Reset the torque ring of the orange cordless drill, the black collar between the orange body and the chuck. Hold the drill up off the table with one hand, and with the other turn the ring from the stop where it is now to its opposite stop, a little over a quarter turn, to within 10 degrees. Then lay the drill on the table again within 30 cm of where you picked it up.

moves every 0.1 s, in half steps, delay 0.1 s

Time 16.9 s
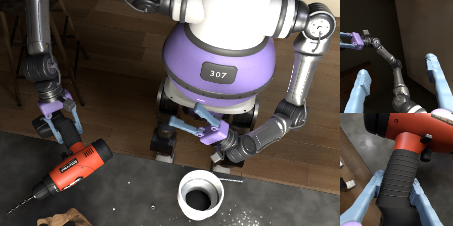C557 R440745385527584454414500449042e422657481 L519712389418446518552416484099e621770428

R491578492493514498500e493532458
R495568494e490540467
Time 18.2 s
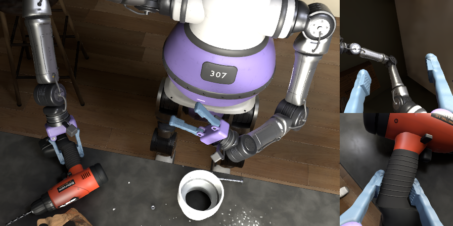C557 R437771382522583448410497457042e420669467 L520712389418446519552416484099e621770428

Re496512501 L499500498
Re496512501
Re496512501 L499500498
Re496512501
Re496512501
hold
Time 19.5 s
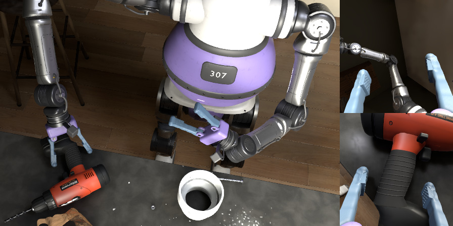C557 R437771383522584450410497457100e421668466 L519712389418446519552416484099e621770428

R495454512
R491428521
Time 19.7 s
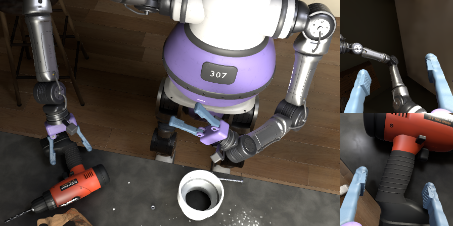C557 R437768384522584450410497457100e421666467 L519712389418446519552416484099e621770428

R490412525
R490408525
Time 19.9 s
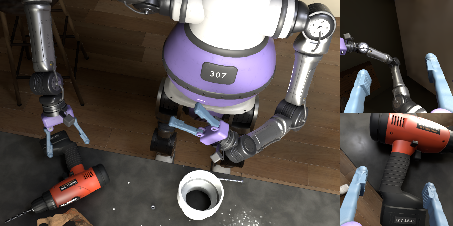C557 R436759386522584450410497456100e421661473 L519712389418446519552416484099e621770428

R491416523
R491428521
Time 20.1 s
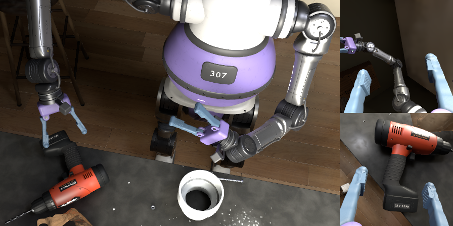C557 R435749389522584450410497457100e423656480 L519712389418446519552416484099e621770428

R495458512
R498488504
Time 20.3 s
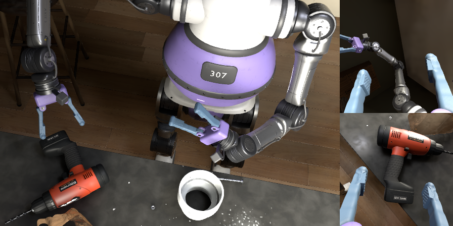C557 R434741391522584450410497456100e424653486 L519712389418446519552416484099e621770428

hold
R499500498
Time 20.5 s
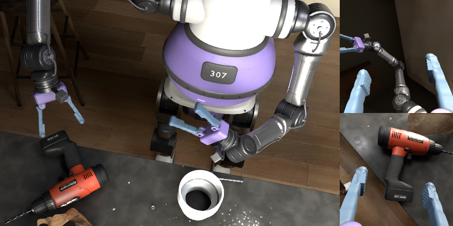C557 R434741391522584450410498456100e425652487 L519712389418446519552416484099e621770428

hold
R500500500
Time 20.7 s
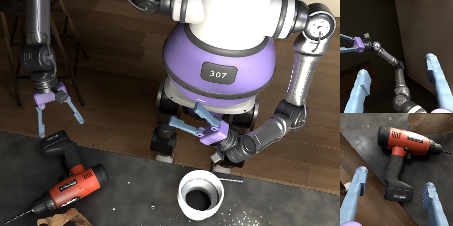C557 R434741391522584450410498456100e425652487 L519712389418446519552416484099e621770428

hold
hold
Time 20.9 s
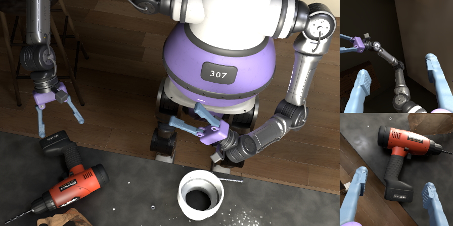C557 R434741391522584450410498456100e425652487 L519712389418446519552416484099e621770428

hold
hold
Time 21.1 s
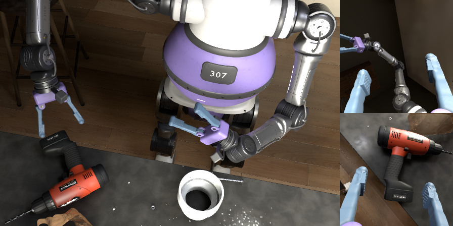C557 R434741391522584450410498456100e425652487 L519712389418446519552416484099e621770428

hold
hold
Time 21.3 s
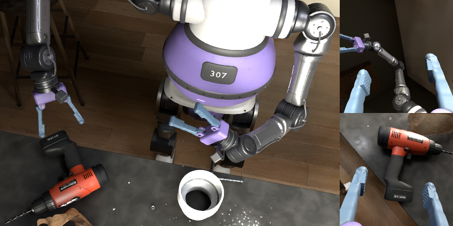C557 R434741391522584450410498456100e425652487 L519712389418446519552416484099e621770428

hold
hold
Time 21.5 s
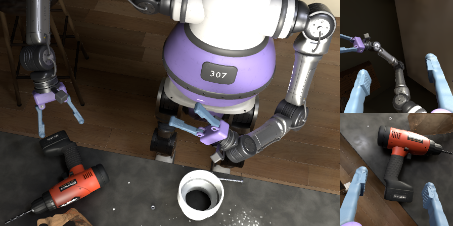C557 R434741391522584450410498456100e425652487 L519712389418446519552416484099e621770428

done
